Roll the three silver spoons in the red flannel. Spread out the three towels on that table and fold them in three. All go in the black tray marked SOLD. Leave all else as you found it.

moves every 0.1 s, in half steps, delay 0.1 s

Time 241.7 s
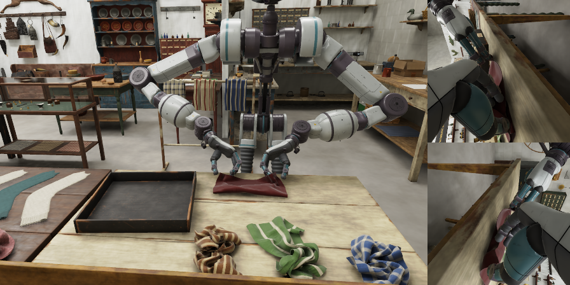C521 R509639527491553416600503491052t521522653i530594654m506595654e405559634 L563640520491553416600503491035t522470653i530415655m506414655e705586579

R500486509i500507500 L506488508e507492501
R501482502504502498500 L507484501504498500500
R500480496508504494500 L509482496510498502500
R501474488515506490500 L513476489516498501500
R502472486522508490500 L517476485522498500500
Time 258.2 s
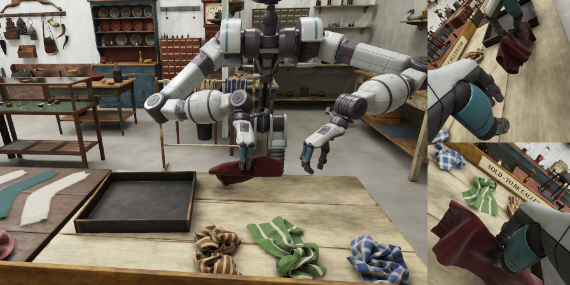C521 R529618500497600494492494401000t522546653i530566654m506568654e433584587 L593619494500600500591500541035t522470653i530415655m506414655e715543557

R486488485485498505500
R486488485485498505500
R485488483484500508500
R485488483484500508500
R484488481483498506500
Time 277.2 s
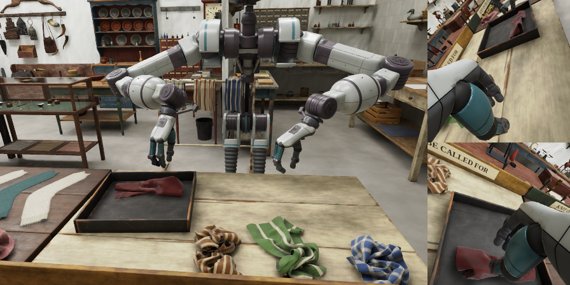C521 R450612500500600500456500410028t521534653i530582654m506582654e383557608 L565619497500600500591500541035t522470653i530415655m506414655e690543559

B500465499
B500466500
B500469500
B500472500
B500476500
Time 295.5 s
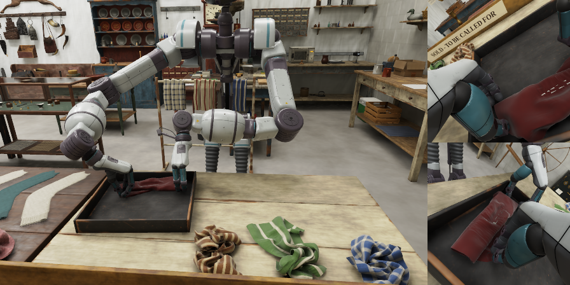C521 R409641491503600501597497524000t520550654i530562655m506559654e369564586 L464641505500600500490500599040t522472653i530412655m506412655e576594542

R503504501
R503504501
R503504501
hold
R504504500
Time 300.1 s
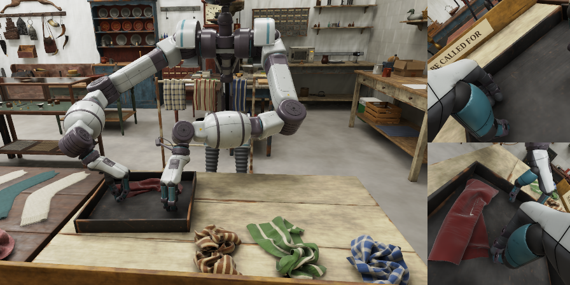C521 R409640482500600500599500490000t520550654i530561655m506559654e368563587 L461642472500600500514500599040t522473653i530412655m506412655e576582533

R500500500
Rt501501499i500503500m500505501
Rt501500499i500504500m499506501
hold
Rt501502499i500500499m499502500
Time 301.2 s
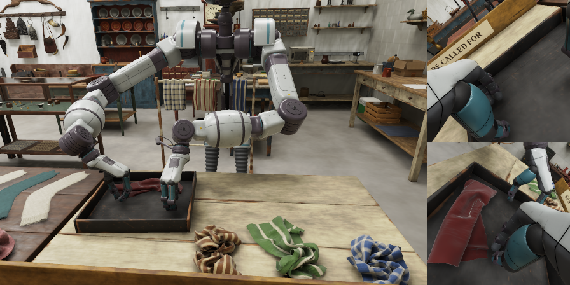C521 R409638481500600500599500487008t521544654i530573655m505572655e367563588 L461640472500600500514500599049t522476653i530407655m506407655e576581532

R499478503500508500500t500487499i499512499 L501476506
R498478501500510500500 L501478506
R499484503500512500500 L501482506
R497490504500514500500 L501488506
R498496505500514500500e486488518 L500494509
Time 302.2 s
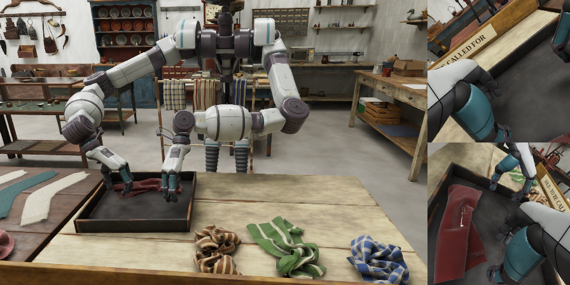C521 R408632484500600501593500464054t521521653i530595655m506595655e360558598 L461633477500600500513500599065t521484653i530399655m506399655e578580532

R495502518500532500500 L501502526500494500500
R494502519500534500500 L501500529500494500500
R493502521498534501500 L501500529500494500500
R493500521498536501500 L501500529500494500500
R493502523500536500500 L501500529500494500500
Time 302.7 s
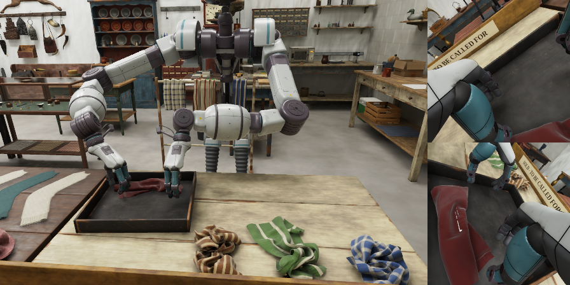C521 R406633488500600501578500438054t521521653i530595655m506595655e354554609 L462633484500600500508500600065t521484653i530399655m506399655e578583534

R493500521500536500500 L501500529500492500500
R493502521500536500500 L502500528502492499500e497506504
R493502523500536500500 L502502528502494499500e497504504
R493500521498534501500 L502500528500494500500e497506504
R494500521498534501500 L501500529500494500500
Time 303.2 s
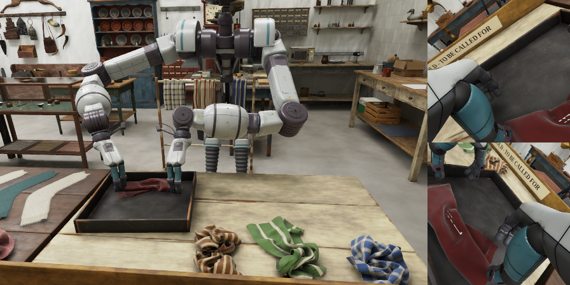C521 R404633495500600501550501413054t521521653i530595655m506595655e350548618 L462633492500600500501500600065t521484653i530399655m506399655e578585536

R494502521500532500500 L501502526501494497500
R494500516500530500500 L502498521499494498500
R494502516500526500500 L501500520500494500500
R495500513500522500500 L502502519
R496500511500520500500 L501500515500496500500
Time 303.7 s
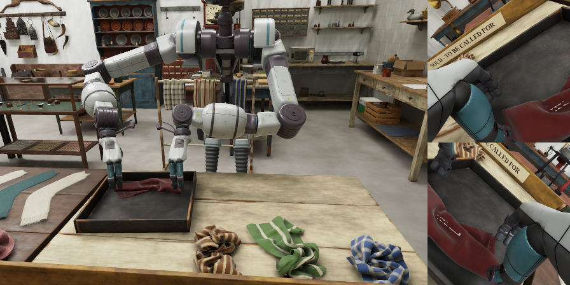C521 R403633500500600500523500403054t521521653i530595655m506595655e348547624 L463633499500600500495500600065t521484653i530399655m506399655e577588537

R498500510500516500500 L501500511
hold
hold
L500500500
hold
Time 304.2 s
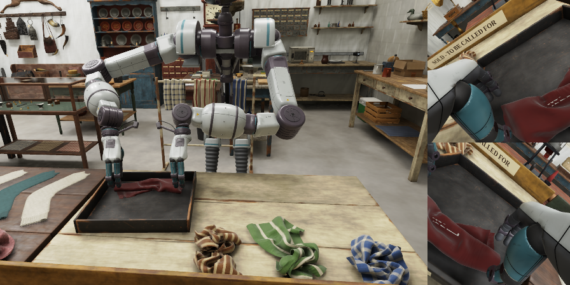C521 R402633502500600500512500401054t521521653i530595655m506595655e348547626 L463633501500600500493500600065t521484653i530399655m506399655e577589538

R500502500 L500502500
R500506500e500496496 L498506501
R502512499498500501500 L498512501
R502514499 L497516499
R504520503 L496520500
R503518501497500499500 L496520502
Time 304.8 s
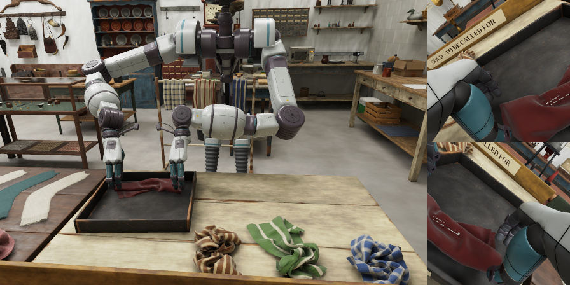C521 R402635502500600499512499401054t521521653i530595655m506595655e348547626 L463635501500600500494500600065t521484653i530399655m506399655e576590539

R502518499 L496520502
R500518500 L496520502e496502500
R503518501 L496518500
R503514501498500501500 L497514499
R500510500 L498510501
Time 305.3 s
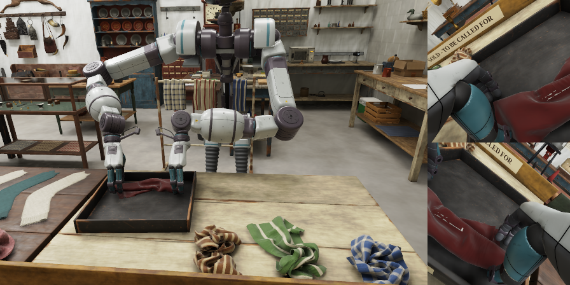C521 R403640502500600498512498401054t521521653i530595655m506595655e349549626 L461641502500600500493500600065t521484653i530399655m506399655e576591540

L498506501
hold
hold
Rt500501501i500499500m500499500 Lt500498500i500501500m500502499
Rt500505501i500495500m500496500 Lt500494500i500504500m500505499
Rt500506500m500495500 Lt500494500i500505500m500506500
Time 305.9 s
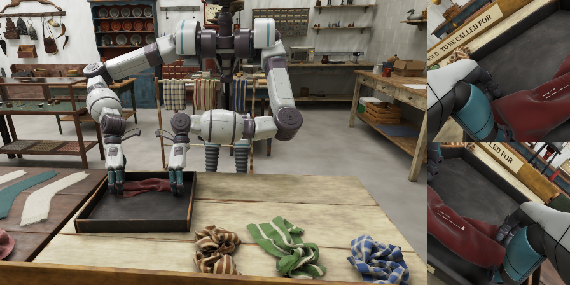C521 R403641502500600498512498401054t521521653i530595655m506595655e349550626 L461642502500600500494500600065t521484653i530399655m506399655e575592540

R500502500i500494500m500495500 Lt500495500i500505500
Rt500506500i500494500m500495500 Lt500496500i500505500m500505500
Ri500494500m500495500 Li500505500m500505500
Rt500505500i500494500m500495500 Lt500497500i500505500m500505500
Rt500506500i500494500m500495500 Lt500496500i500505500m500505500
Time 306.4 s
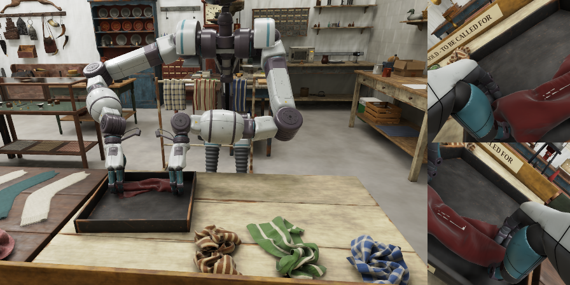C521 R403641502500600498512498401040t521526654i530586655m506587655e349550626 L461642502500600500494500600049t522477653i530408655m506408655e575592540

Rt500507500i500494500m500495500 Lt500496500i500505500m500505500
Ri500494500m500495500 Lt500496500i500505500m500505500
Rt500507499i500494500m500495500 Lt500496500i500506500m500505500
Rt500508499i500494500m500495500 Lt500496500i500505500m500505500
Ri500493500m500495500 Lt500495500i500506500m500505500
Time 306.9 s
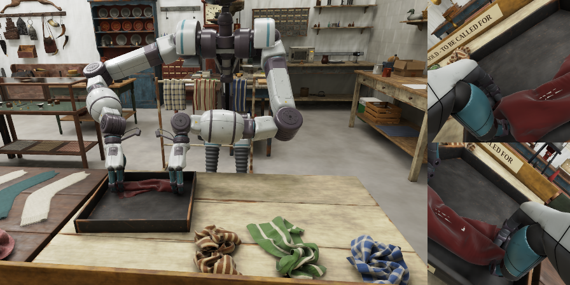C521 R403641502500600498512498401025t521533654i530577655m506579655e349550626 L461642502500600500494500600036t522472653i530416655m506416655e575592540

Rt500506500i500493500m500495500 Lt500495500i500506500m500505500
Rt500505500i500493500m500495500 Lt500495500i500506500m500505500
Rt500505500i500492499m500495500 Lt500495500i500506500m500505500
Rt500506500i500492499m500495500 Lt500495500i500506500m500505500
Rt500507500i500492499m500495500 Lt500495500i500506500m500505500
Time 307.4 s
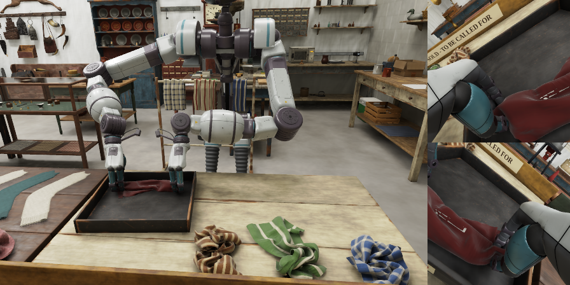C521 R403641502500600498512498401010t521539654i530567655m506572655e349550626 L461642502500600500494500600022t522466654i530424655m506423655e575592540

Rt500507499i500494499m500495499 Lt500494500i500506500m500505500
Rt501508499m500494500 Lt500494500i500506500m500506500
Rt501508499m500495500 Lt500494500i500507500m500506500
Rt501503499i500498499m500495500 Lt500494500i500507500m500506500
Rt501506498i500496499m500499499 Lt500493500i500508499m500506500
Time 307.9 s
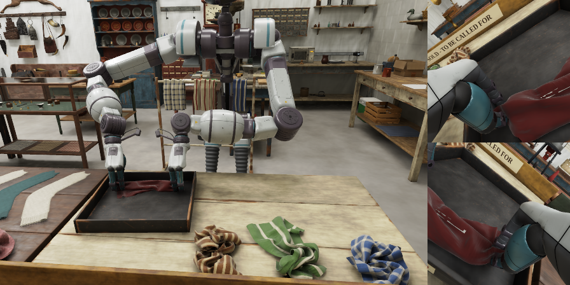C521 R403641502500600498512498401001t521543654i530564655m506565655e349550626 L461642502500600500494500600007t522459654i530432656m506432655e575592540

Rt501513496i499491497m500496498 Lt500493499m500506499
Rt502520494i499487495m500495497 Lt500491499m500506499
Rt502523493i499486494m500494497 Lt501490497i499508497m500502499
Lt501483495i499512496m501504498
Lt502476492i499516494m501506497
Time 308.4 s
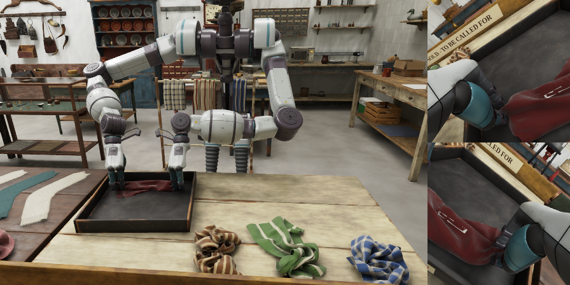C521 R403641502500600497512497401000t521545654i531563655m506563654e349550626 L461642502500600500493500600000t521458655i530436655m506438655e575592540

hold
Lt503476492
hold
L500502500
hold
R500502500
L500502500
hold
L501502502
hold
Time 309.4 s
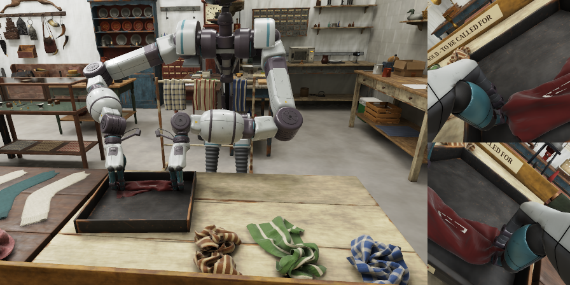C521 R403641502500600497512497401000t521546654i531564655m506562654e349550626 L461642502500600500493500600000t521456654i531437655m506438654e575592540

hold
hold
hold
L500500500
hold
hold
L498502501
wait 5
L501502502
hold
hold
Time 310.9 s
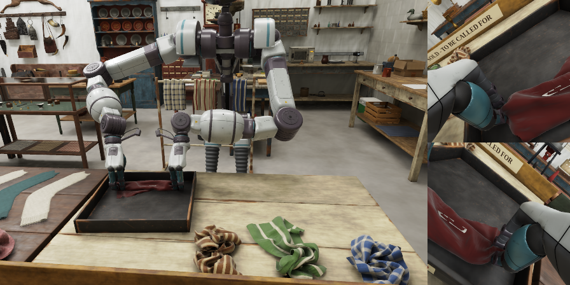C521 R403641502500600497512497401000t521546654i531564655m506562654e349550626 L461642502500600500493500600000t521456654i531437655m506438654e575592541

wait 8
R500500500 L499500498
L499498498
R499498498 L501498497
R498496496 L500496496
R500494496 L500496496
R500496491 L500496491
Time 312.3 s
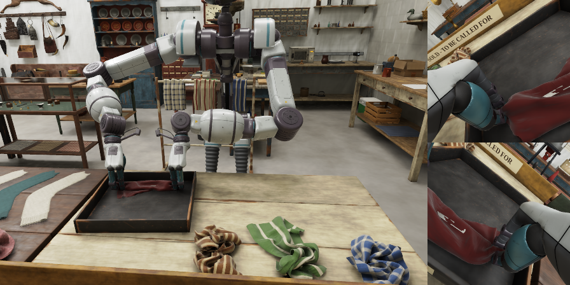C521 R403641502500600497512497401000t521546654i531564655m506562653e349550626 L461641502500600500494500600000t520456654i531437655m506439654e575592540

R500500487 L500498487
R500500478500502500500 L500500478
R501500470502504499500 L501502470500502500500
R500500464502504499500 L500500464e501484488
R500500460500504500500 L500500460500502500500
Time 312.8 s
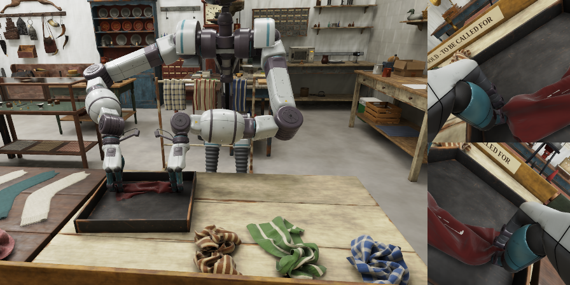C521 R403640497500600498511498401000t521546654i531564655m506562653e350552622 L461641497500600500494500600000t520456654i531437655m506439654e575591539

R501500457500504500500 L501500455500502500500
R502502454501504502500 L502502454500504500500
R502500450501506502500 L501498453
R502500450500506500500 L502500450500502500500e498484487
R501502453500506500500 L502500450501504502500e497482486
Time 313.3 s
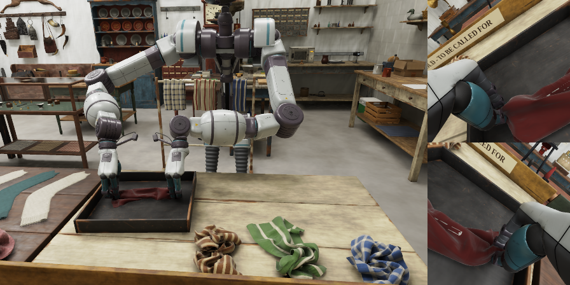C521 R403640485500600499506499400000t521546654i531564655m506562653e355558613 L461641485500600500496500600000t520456654i531437655m506439654e574587536

R501500453 L501498453e498484487
R501500457501504502500 L503500456498502501500
R500500460501506502500 L502500459498502501500
R501500466e515506471 L500498464
R501498470500502500500 L501498470500502500500
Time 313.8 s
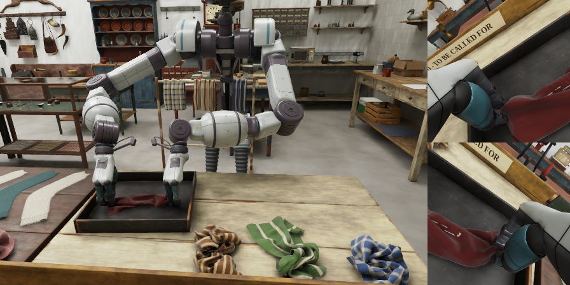C521 R403640472500600500501500400000t521546654i531564655m506562653e360563604 L462640471500600500499500600000t520456654i531437655m506439654e573583533

R501498479500502500500 L501500479
R501500488 L503500488
R499498494498502501500 L502498495
R498494496 L501494497
R499492498 L501492497
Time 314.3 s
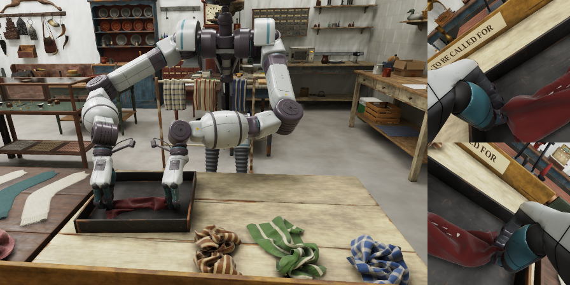C521 R404639468500600500500500400000t521546654i531564655m506562653e362563599 L462640467500600500500500600000t520456654i531437655m506439654e572581532

R499488498 L502488499
R500486500 L502486499
R500484500 L502486499
R500484500 L500484500
R500486500 L500484500
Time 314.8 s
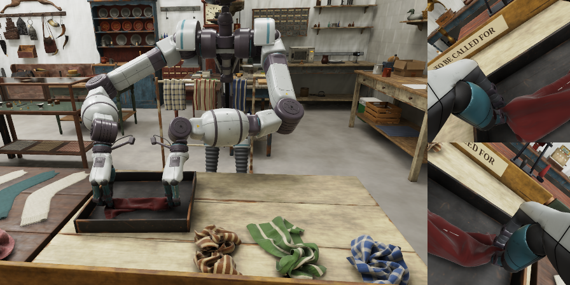C521 R403636467500600500500500400000t521547654i531564655m506562653e361562599 L462637467500600500500500600000t520456654i531437655m506439654e573581532

R500488500 L499488498
R499490498 L501492497
hold
hold
L501500502
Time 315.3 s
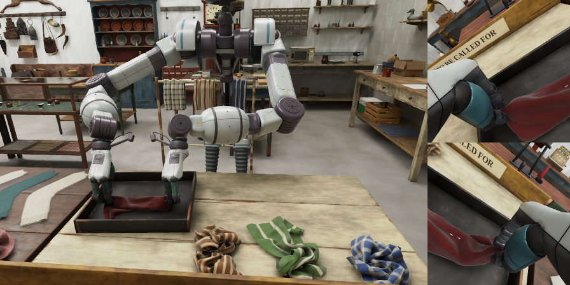C521 R403633467500600500500500400000t521547654i531564655m506562653e361561599 L462634467500600500500500600000t520456654i531437655m506439654e573580531

hold
hold
R501498502 L500498500e504492494
R500494500 L500494500e504492494
R497490499 L502490499
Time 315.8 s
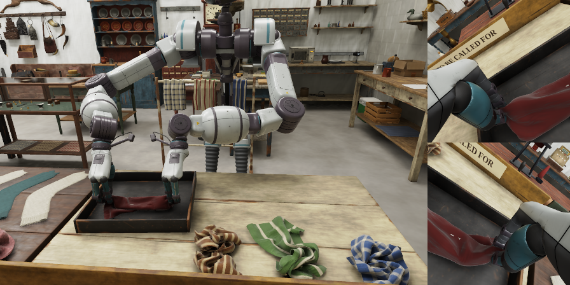C521 R403633467500600500500500400000t521547654i531564655m506562653e361561599 L462634467500600500500500600000t520456654i531437655m506439654e573579531

R498488501 L503490501
R498490501 L503490501
R500490500 L501490502
R500488500 L500488500
R500488500 L500488500
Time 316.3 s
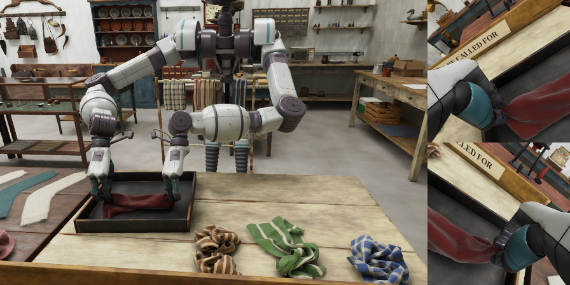C521 R403631467500600500500500400000t521547654i531564655m506562653e360560600 L463631467500600500500500600000t520456654i531437655m506439654e574578530

R499488498 L503488501
R500490500 L503490501
R498490501 L502492499
R498494501 L500494500
L500496500
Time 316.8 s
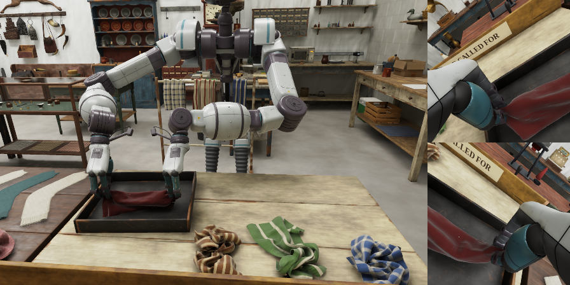C521 R403628467500600500500500400000t521547654i531564655m506562653e360559600 L463629467500600500500500600000t520456654i531437655m506439654e574577530

R500500500
hold
hold
hold
L501498502
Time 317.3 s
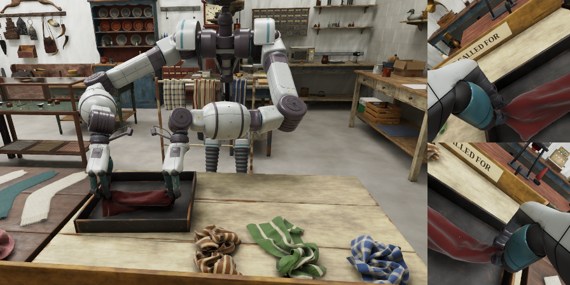C521 R403628467500600500500500400000t521547654i531564655m506562653e360559600 L463628467500600500500500600000t520456654i531437655m506439654e574577529

R500498504 L500498504
R500496509 L500496509
R500496513 L500496513
R499496516 L501494515
R500494518 L500494518
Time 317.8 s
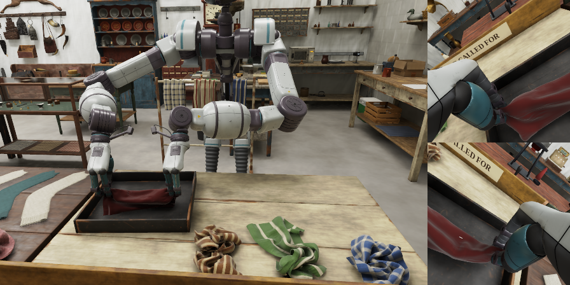C521 R403627469500600500500500400000t521547654i531564655m506562653e359559601 L463628469500600500500500600000t520456654i531437655m506439654e575578530

R500494518 L500494518
R500496518502500499500 L500494518
R499496521 L501494520e506496499
R499494521 L501494520
R499492521 L499492521
